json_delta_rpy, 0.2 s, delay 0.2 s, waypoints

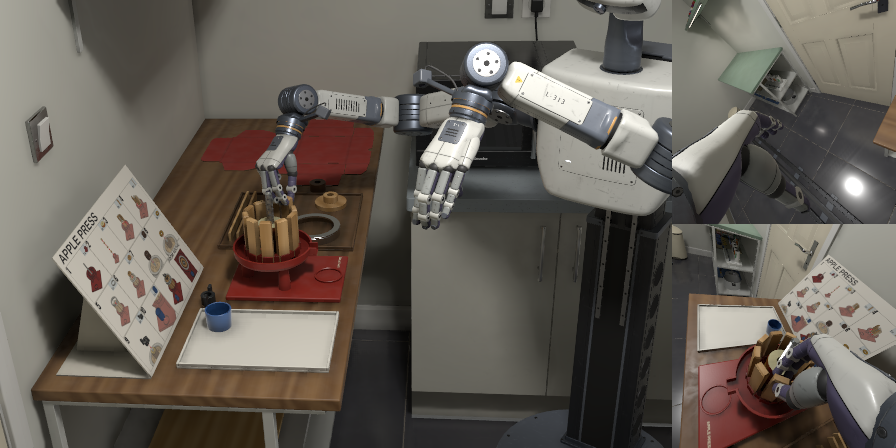R 366 -608 188, 7 27 -96, 98 -17 3, 6, tips 15 37 125, 24 58 126, 6 59 125, -10 43 56, -22 42 51. L 621 -71 417, 0 0 -100, -100 0 0, 96, tips 15 12 123, 21 -106 124, 4 -106 125, -13 -107 122, -28 -104 102. Base. Camera 1753 583 1059, -71 -54 -46, -59 81 -4

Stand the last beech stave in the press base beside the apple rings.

{"right": {"position": {"x": 0.0, "y": 0.1, "z": -14.1}, "grip": 0.00, "thumb": {"thumb_x": 3.9, "thumb_y": 26.0, "thumb_z": -11.0}, "index": {"index_x": -3.1, "index_y": -13.7, "index_z": -5.2}, "middle": {"middle_x": 0.0, "middle_y": -10.9, "middle_z": -5.6}, "ring": {"ring_x": -0.3, "ring_y": -0.6, "ring_z": 0.2}, "little": {"little_x": 0.5, "little_y": -0.4, "little_z": 0.3}}, "left": {"position": {"x": -0.4, "y": 0.2, "z": -0.2}}, "base": {"forward": 0.5, "left": 0.3, "turn_left": 0.0}}
